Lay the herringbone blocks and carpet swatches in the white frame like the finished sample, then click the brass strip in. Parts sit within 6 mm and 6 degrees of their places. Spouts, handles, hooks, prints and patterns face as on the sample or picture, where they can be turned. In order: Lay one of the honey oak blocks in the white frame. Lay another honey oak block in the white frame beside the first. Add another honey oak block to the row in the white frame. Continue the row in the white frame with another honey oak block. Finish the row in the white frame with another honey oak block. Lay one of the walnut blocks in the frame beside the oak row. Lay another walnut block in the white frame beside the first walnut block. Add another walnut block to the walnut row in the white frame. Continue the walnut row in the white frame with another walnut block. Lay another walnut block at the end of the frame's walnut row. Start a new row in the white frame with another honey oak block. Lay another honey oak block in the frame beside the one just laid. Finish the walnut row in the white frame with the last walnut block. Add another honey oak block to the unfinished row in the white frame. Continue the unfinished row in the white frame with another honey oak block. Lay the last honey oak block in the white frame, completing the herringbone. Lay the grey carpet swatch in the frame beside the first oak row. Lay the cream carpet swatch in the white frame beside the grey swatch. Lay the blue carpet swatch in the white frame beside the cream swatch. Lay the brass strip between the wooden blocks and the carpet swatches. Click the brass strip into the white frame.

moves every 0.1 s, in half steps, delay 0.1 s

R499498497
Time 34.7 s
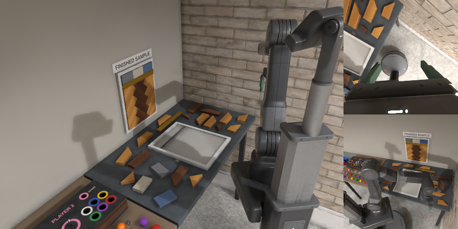C530 R630659583500600500600500509110e601562504

B501499503
B502497510
R500500500 B504493520
B507490530
B510487540
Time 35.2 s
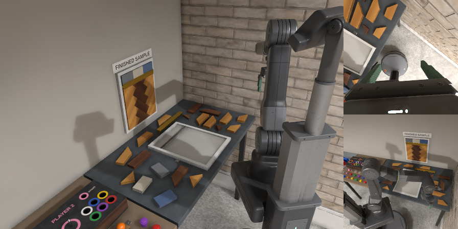C530 R627658586500600500599500513110e601562505

B512485548
B513482556
B514480563
B516478568
B518477572
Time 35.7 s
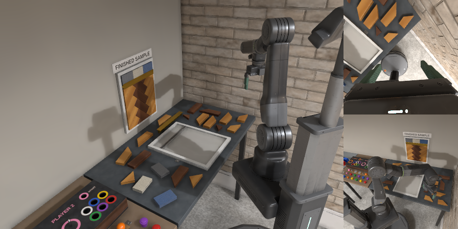C530 R609658598500600500594500533110e600562513

B519477575
B519476578
B519476578
B518476577
B518477575
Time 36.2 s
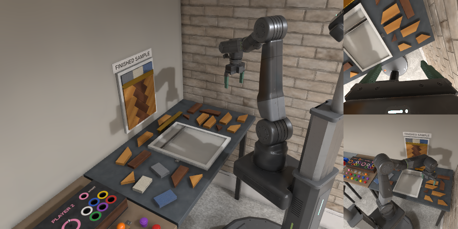C530 R580659607500600500580500560110e596562524

B517477572
B516479566
B514481560
B513483554
B511485546
